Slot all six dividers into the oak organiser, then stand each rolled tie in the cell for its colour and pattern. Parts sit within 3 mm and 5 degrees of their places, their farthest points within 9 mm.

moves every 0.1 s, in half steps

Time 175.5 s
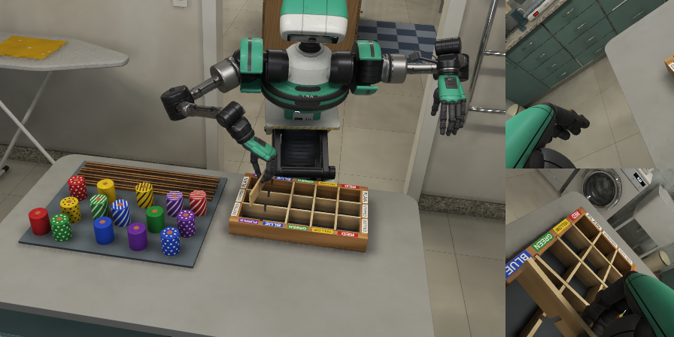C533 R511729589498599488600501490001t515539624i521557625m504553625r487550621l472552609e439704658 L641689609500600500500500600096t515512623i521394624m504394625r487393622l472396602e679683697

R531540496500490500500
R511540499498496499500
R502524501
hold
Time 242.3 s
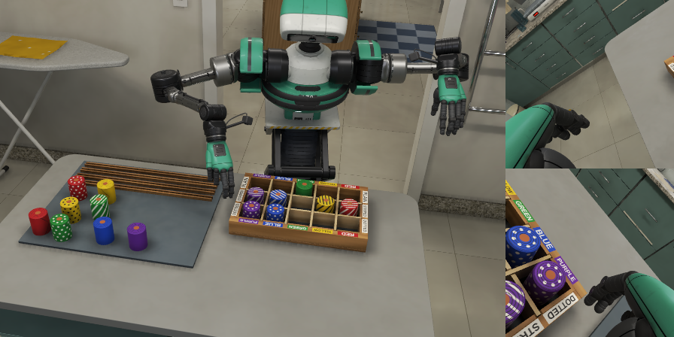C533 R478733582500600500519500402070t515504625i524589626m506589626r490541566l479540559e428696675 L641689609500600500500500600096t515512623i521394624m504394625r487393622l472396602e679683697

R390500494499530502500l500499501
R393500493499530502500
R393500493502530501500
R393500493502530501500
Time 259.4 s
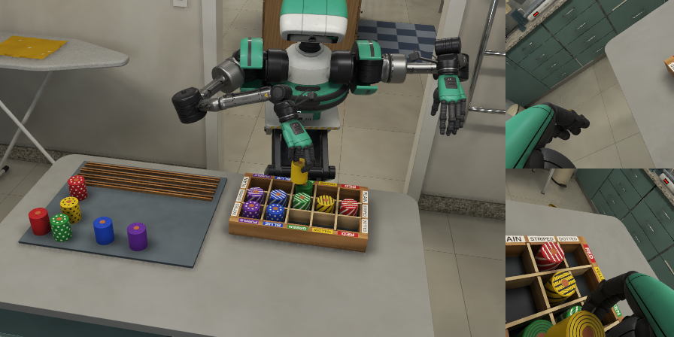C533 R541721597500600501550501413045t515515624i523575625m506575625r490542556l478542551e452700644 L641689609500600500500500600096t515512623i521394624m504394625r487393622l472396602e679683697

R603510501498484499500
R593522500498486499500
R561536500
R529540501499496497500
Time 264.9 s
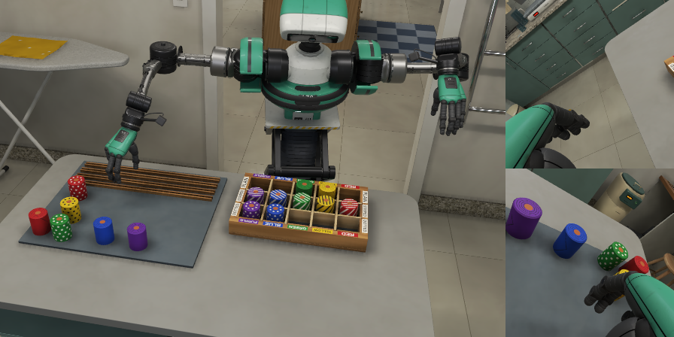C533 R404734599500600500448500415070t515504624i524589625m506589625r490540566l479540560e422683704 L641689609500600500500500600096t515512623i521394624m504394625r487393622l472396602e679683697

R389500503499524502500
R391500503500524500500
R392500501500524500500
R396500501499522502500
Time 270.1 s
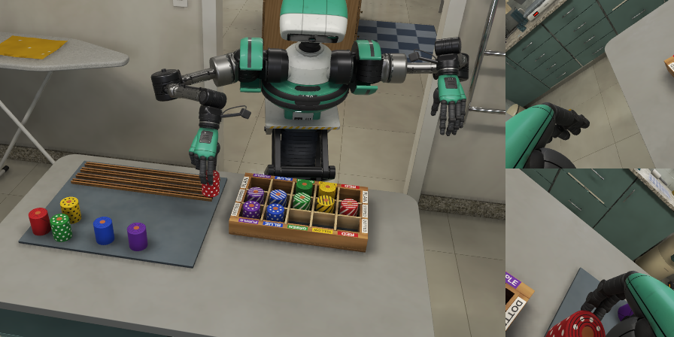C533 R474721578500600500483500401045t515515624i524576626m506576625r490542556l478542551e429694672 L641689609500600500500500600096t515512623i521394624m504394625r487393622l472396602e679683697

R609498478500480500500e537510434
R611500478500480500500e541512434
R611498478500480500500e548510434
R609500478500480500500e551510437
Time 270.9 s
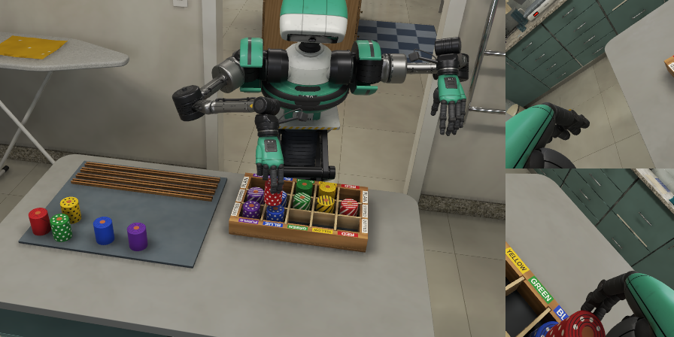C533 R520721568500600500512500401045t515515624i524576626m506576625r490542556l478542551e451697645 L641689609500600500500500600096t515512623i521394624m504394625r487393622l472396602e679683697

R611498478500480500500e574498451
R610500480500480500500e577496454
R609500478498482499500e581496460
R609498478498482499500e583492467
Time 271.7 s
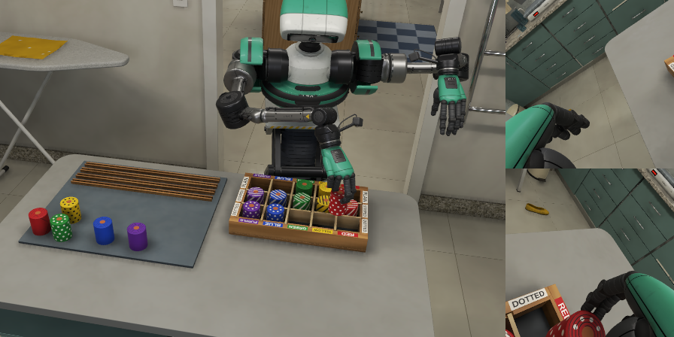C533 R566723559500600500540500408045t515515624i524576626m506576625r490542556l478542551e487694630 L641689609500600500500500600096t515512623i521394624m504394625r487393622l472396602e679683697

R561536487498488499500
R527542494
R505530497
hold
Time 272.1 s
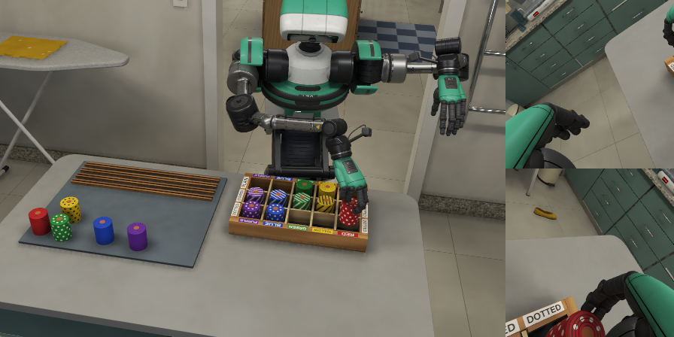C533 R572730558500600500543500410045t515515624i524576626m506576625r490542556l478542551e495697630 L641689609500600500500500600096t515512623i521394624m504394625r487393622l472396602e679683697

hold
hold
R499518502501500498500
R500538500
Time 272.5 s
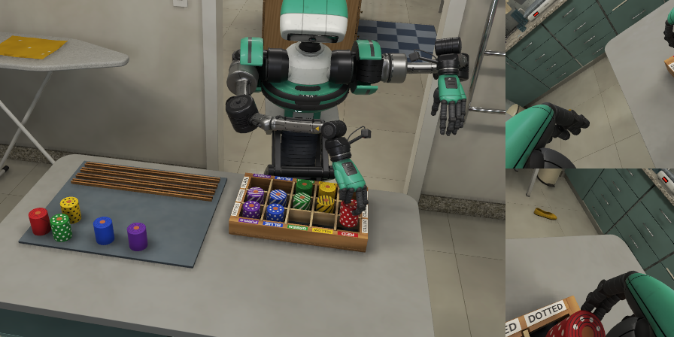C533 R572732558501600500543500410045t515515624i524576626m506576625r490542556l478542551e494698630 L641689609500600500500500600096t515512623i521394624m504394625r487393622l472396602e679683697

R498552499501500498500e495520503
R498554499e495518503
R499544502
R501530503
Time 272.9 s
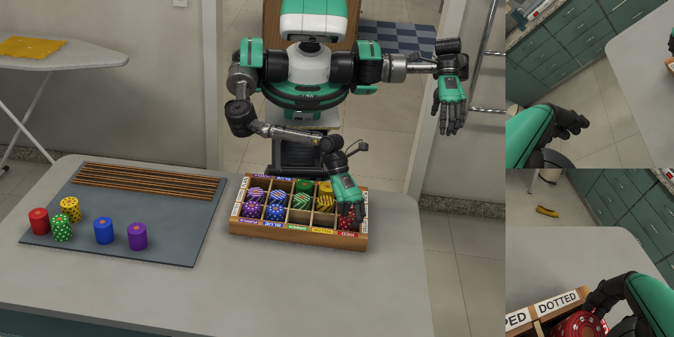C533 R572742558501600500543500410045t515515624i524576626m506576625r490542556l478542551e493702631 L641689609500600500500500600096t515512623i521394624m504394625r487393622l472396602e679683697

R500514500
R500504500
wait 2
Rt500510499i499494499m500495499
R500498500t500503500i500498500m500498500
Rt500499500i500501500m500501500
Rt500499500i500502500m500501500
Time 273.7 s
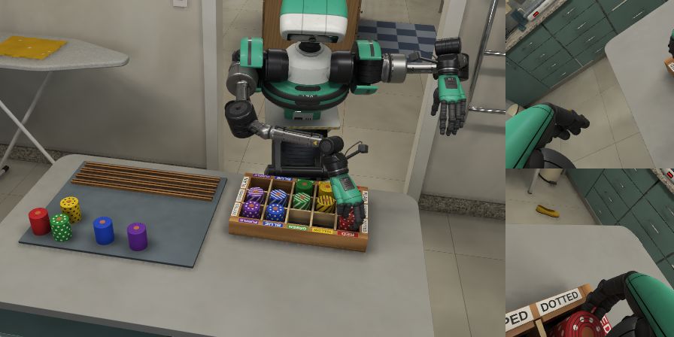C533 R572743558501600500543500410047t515514624i524576626m506576625r490542556l478542551e493703631 L641689609500600500500500600096t515512623i521394624m504394625r487393622l472396602e679683697

Rt500499500i500502500m500502500
R499496502t500498500i500502500m500502500
R499480502t500495500i500506500m500507500r500499501l500499501
R500462500t500490500i500511500m500511500r500497503
R500440500t500492500r500498506l500499504
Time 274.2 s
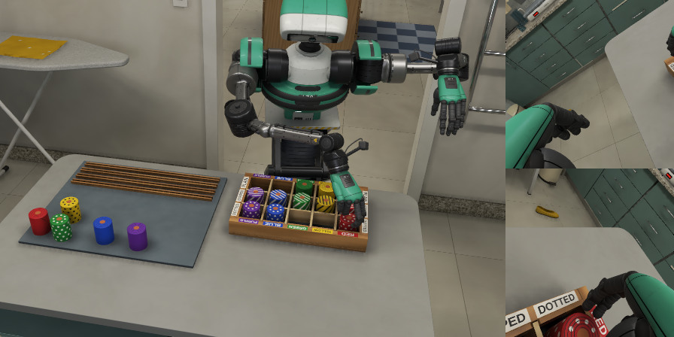C533 R572740558501600500543499410060t515509624i524584626m506584625r490541557l478541551e493702631 L641689609500600500500500600096t515512623i521394624m504394625r487393622l472396602e679683697

R500426500t500495500l500499504
R500432500l501499506
R500450500r500500502
R500474500r500500502l500500503
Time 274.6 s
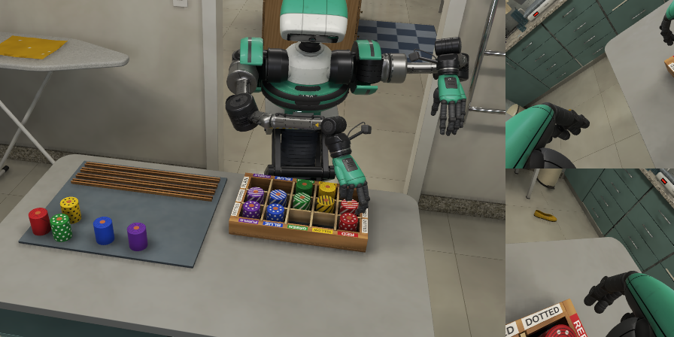C533 R572727558501600500543499410070t515504624i524589626m506589625r490540562l478540556e494696630 L641689609500600500500500600096t515512623i521394624m504394625r487393622l472396602e679683697

R497490501502500501500r500500502l500500502
Rr500500502
R500498500r500500502
Rr500500502
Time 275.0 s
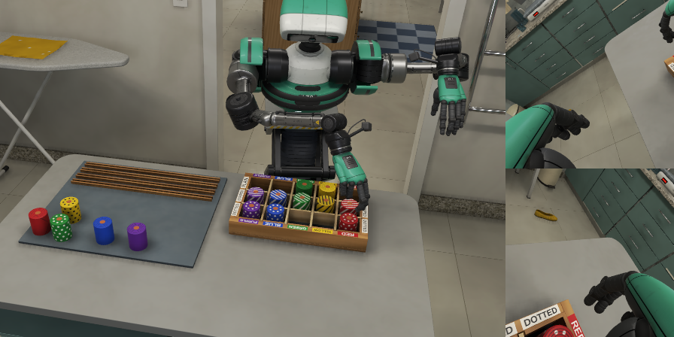C533 R572725558501600501543500410070t515504624i524589626m506589625r490540565l478539559e495695630 L641689609500600500500500600096t515512623i521394624m504394625r487393622l472396602e679683697

B500499501
R500500500 B500493505
B500483514
B500470526
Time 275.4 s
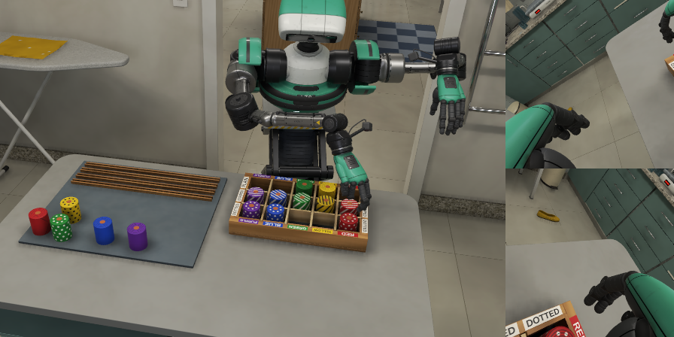C533 R573725559501600501546500411070t515504624i524589626m506589625r490540566l478539559e493695629 L641690611499600500497500600096t515512623i521394624m504394625r487393622l472396602e676683699

B500458535
B500448542
B500441548
B501438552
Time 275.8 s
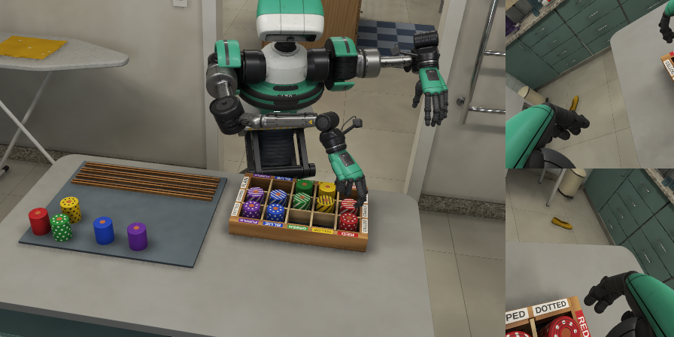C533 R570725562501600501557500418070t515504624i524589626m506589625r490540566l478539559e484695622 L630689624500600500484500599096t515512623i521394624m504394625r487393622l472396602e657683714

B501437553
B501440551
B501445547
B500452540
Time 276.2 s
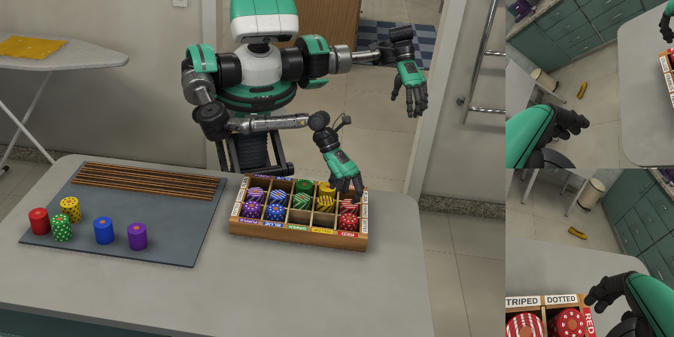C533 R568725565501600501567500426070t515504624i524589626m506589625r490540566l478539559e474695612 L619689634500600500472500596096t515512623i521394624m504394625r487393622l472396602e631683729

B500461532
B500473522
B500486512
hold
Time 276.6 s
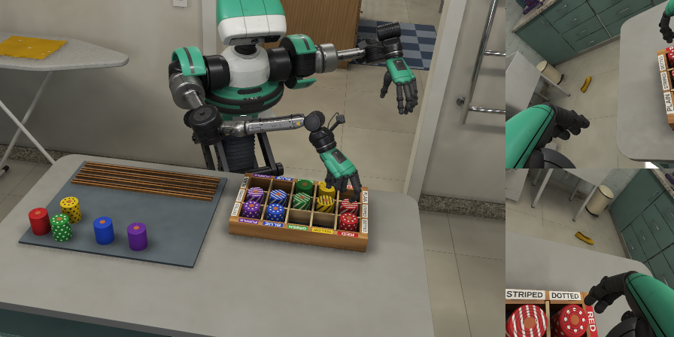C533 R566725566501600501572500431070t515504624i524589626m506589625r490540566l478539559e469695607 L612689638500600500465500594096t515512623i521394624m504394625r487393622l472396602e618683734

hold
hold
hold
hold
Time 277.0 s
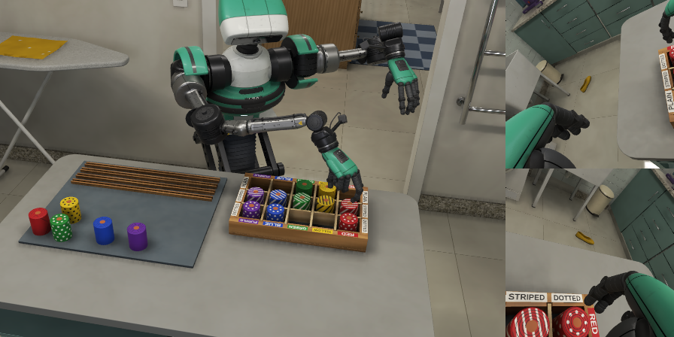C533 R567725567501600501572500431070t515504624i524589626m506589625r490540566l478539559e469695607 L613689639500600500465500594096t515512623i521394624m504394625r487393622l472396602e618683734

hold
hold
hold
hold
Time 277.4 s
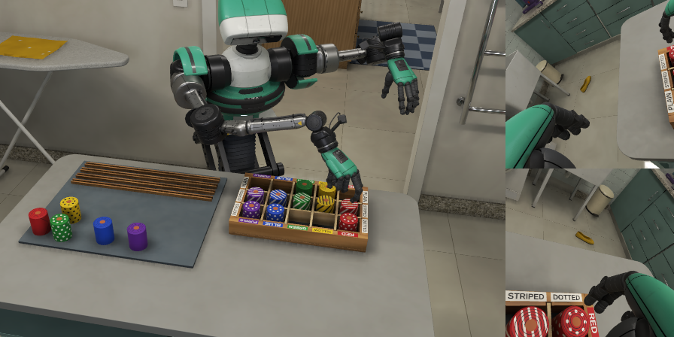C533 R567725567501600501572500431070t515504624i524589626m506589625r490540566l478539559e469695607 L613689639500600500465500594096t515512623i521394624m504394625r487393622l472396602e618683734

hold
R478500497
R452502492
R422504488500498500500
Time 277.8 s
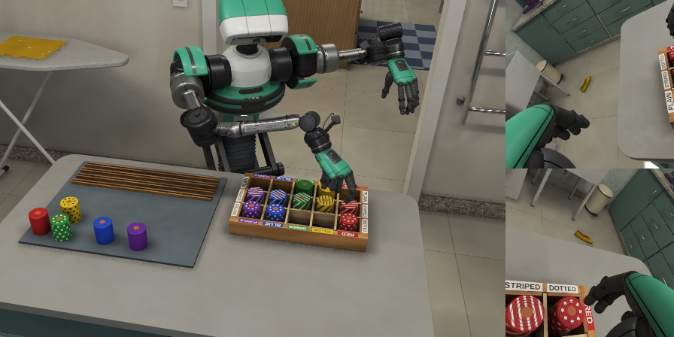C533 R562725566501600501572500431070t515504624i524589626m506589625r490540566l478539559e464696606 L614689639500600500465500594096t515512623i521394624m504394625r487393622l472396602e618683734

R401504486
R392504482
R390506482e398512497
R388506483502498501500e398506503
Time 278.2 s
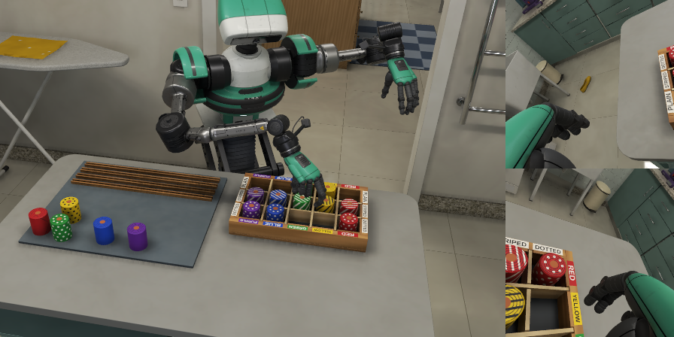C533 R538727562501600501573500431070t515504624i524589626m506589625r490540566l478539559e444700603 L613689639500600500465500594096t515512623i521394624m504394625r487393622l472396602e618683734

R388504483
R388506483500496500500
R389504484
R389506484501498503500
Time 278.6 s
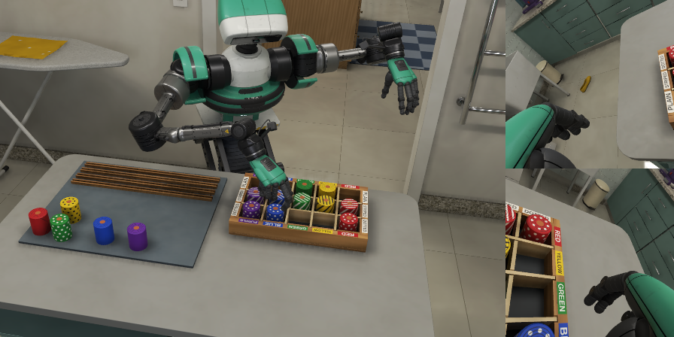C533 R514728559501600500574499433070t515504624i524589626m506589625r490540566l478539559e423702607 L613689639500600500465500594096t515512623i521394624m504394625r487393622l472396602e618683734

R390504482
R390504482e418490536
R390506482500498500500e421486541
R388506481
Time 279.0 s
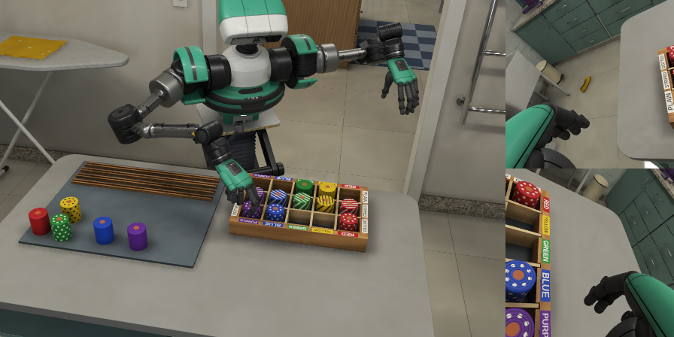C533 R491729555501600500575500434070t515504624i524589626m506589625r490540566l478539559e406701614 L613689639500600500465500594096t515512623i521394624m504394625r487393622l472396602e618683734

R389504484500498500500
R389506484
R390506482502498501500
R390506482
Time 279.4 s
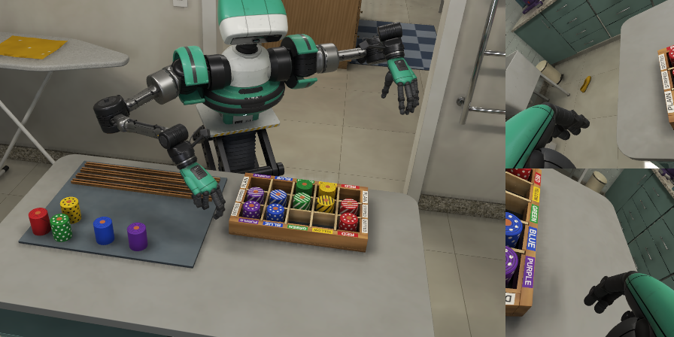C533 R467730551501600501576500434070t515504624i524589626m506589625r490540566l478539559e393698624 L613689639500600500465500594096t515512623i521394624m504394625r487393622l472396602e618683734

R389506484500498500500
R389506484499498502500
R390504482499498502500
R390504482500498500500
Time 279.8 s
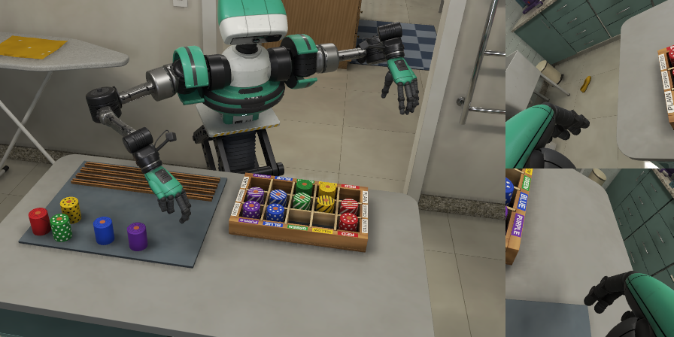C533 R444731547500600500576500436070t515504624i524589626m506589625r490540566l478539559e385694633 L613689639500600500465500594096t515512623i521394624m504394625r487393622l472396602e618683734

R391506484500498500500
R398506484
R408510486
R434522490
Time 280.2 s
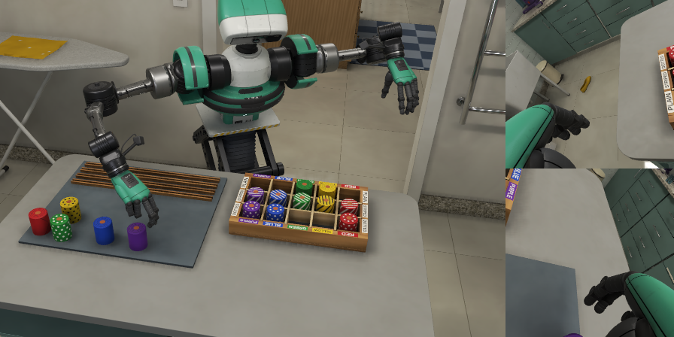C533 R423733544500600500577500436070t515504624i524589626m506589625r490540566l478539559e381691637 L613689639500600500465500594096t515512623i521394624m504394625r487393622l472396602e618683734

R461530495
R484522499
hold
R500500500
hold
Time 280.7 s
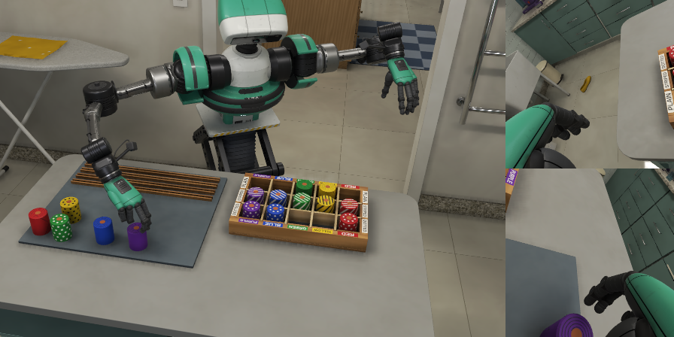C533 R420737544500600500577500436070t515504624i524589626m506589625r490540566l478539559e381691638 L613689639500600500465500594096t515512623i521394624m504394625r487393622l472396602e618683734

R502500501500498500500
hold
R503508499t500505500i500496500m500495500
R504522499
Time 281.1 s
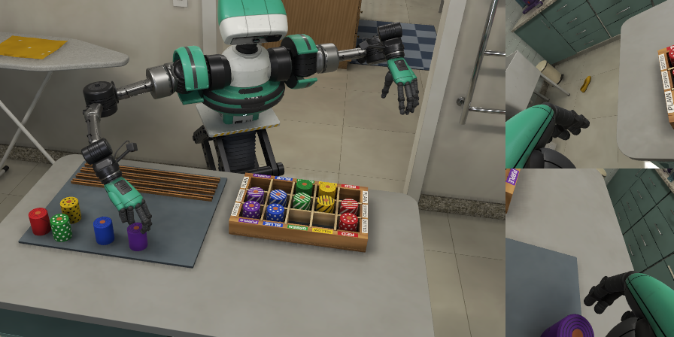C533 R420738544500600500577500437069t515505624i524589626m506588625r490540566l478539559e381691638 L613689639500600500465500594096t515512623i521394624m504394625r487393622l472396602e618683734

R504530499t500505500i500496500m500495500
R503528499t500505500i500496500m500495500
R500520500t500504500i500496500m500495500
Rt500504500i500496500m500495500
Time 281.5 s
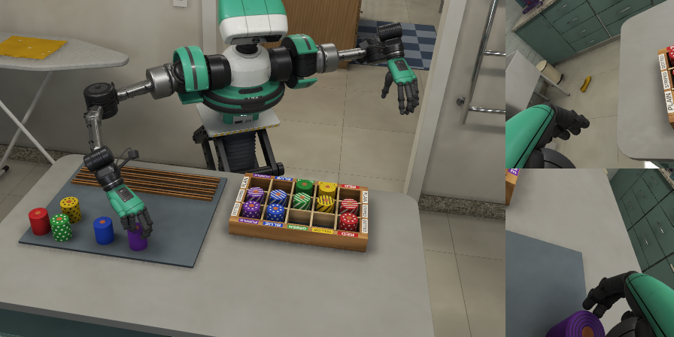C533 R421744543500600500577500437055t515511624i524583626m506581625r490540566l478539559e381693637 L613689639500600500465500594096t515512623i521394624m504394625r487393622l472396602e618683734

Rt500504500i500495500m500495500
Rt500504500i500495500m500495500
Rt500504500i500495500m500495500
Rt500499500i500495500m500499500
Ri500494500
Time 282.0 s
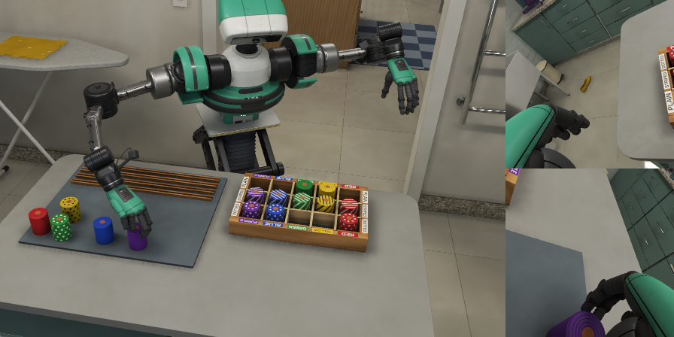C533 R421744543500600500577500437048t515513625i524577626m506577626r490540566l478539559e381693637 L613689639500600500465500594096t515512623i521394624m504394625r487393622l472396602e618683734

Rt500502500i500499500m500498500
Rt500509499i499498499m500495499r500500499l501500499
Rt501515498i499497499m500493498r500500497l501500497
R500498500t501515498i499495499
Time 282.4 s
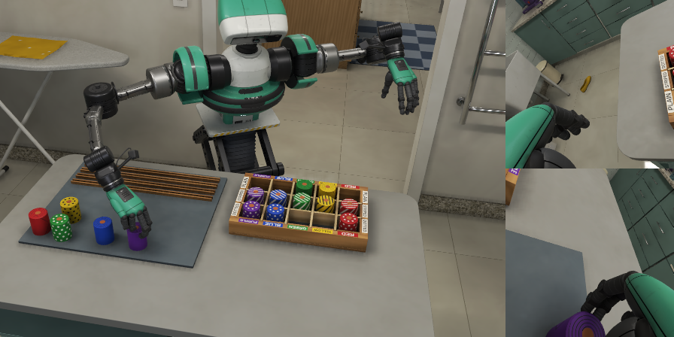C533 R421744544500600500577500437046t515514624i524576625m506575626r490540565l479539558e381693637 L613689639500600500465500594096t515512623i521394624m504394625r487393622l472396602e618683734

R500496500t501515498i500493499m500492498r500500497
R500482500r500500497l500500498
R500462500t500514498l500500498
R502434501r500500497l500501498
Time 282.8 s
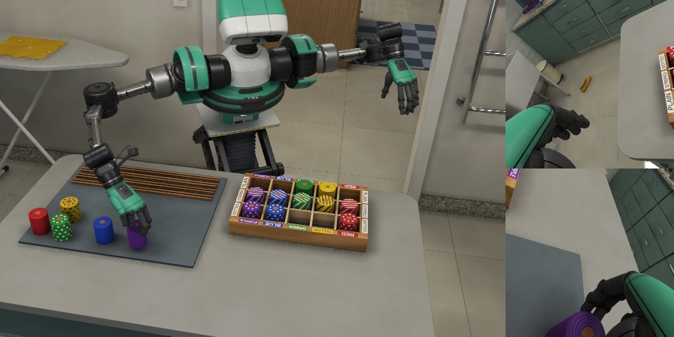C533 R421740543500600500577500437046t516515624i524575625m506575625r490540561l479540555e381692637 L613689639500600500465500594096t515512623i521394624m504394625r487393622l472396602e618683734

R507410504
R523410518500492500500r500501497l500501498
R552432539500482500500
R576460555500476500500
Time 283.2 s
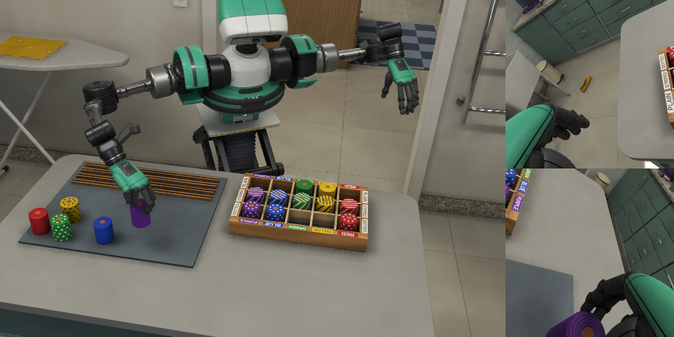C533 R426723547500600500581500442046t515515624i524575625m506575625r490540558l479541553e381690638 L613689639500600500465500594096t515512623i521394624m504394625r487393622l472396602e618683734

R586482563500474500500r500501498l500501498
R589496566502472501500
R591500567503470499500
R594500566501470498500r499501499
